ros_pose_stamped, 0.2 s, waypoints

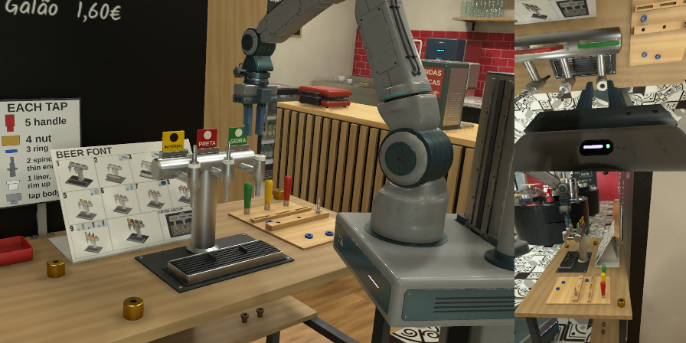R 327 -396 346, 0 0 -100, -86 -50 0, 26. Base. Camera 531 971 581, -15 -96 -24, -99 14 6
pose: {position: {x: 0.3268, y: -0.3963, z: 0.3457}, orientation: {x: -0.867, y: 0.498, z: 0.000, w: 0.001}}
gripper: {position: 0.0257}
base: {forward: 0.0000, left: 0.0000, turn_left: 0.000}

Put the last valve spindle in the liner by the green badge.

pose: {position: {x: 0.2620, y: -0.4690, z: 0.3161}, orientation: {x: -0.865, y: 0.501, z: -0.002, w: 0.002}}
